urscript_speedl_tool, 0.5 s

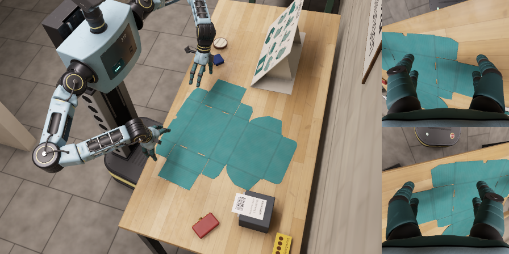R -261 1220 715, 16 94 30, 45 -34 82, 112, tips 19 -65 131, 19 65 131, -19 65 131, -19 -65 131. L -77 1219 1055, -16 94 -30, 44 34 83, 112, tips 19 65 131, 19 -65 131, -19 -65 131, -19 65 131. Base. Camera 2119, -9 84 54, 99 10 0

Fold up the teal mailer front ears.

speedl(in_tool([0.001, -0.014, 0.040, 0.00, 0.00, 0.00]), a=5) # right
rq_move(89) # right
set_thumb([0.000, 0.037, 0.006]) # right
set_index([0.000, -0.055, 0.007]) # right
set_middle([0.000, -0.055, 0.007]) # right
set_ring([0.000, 0.055, 0.007]) # right
speedl(in_tool([-0.001, 0.013, 0.040, 0.00, 0.00, 0.00]), a=5) # left
rq_move(90) # left
set_thumb([0.000, -0.037, 0.006]) # left
set_index([0.000, 0.058, 0.007]) # left
set_middle([0.000, 0.058, 0.007]) # left
set_ring([0.000, -0.058, 0.007]) # left
set_base([0.000, 0.000, 0.000])
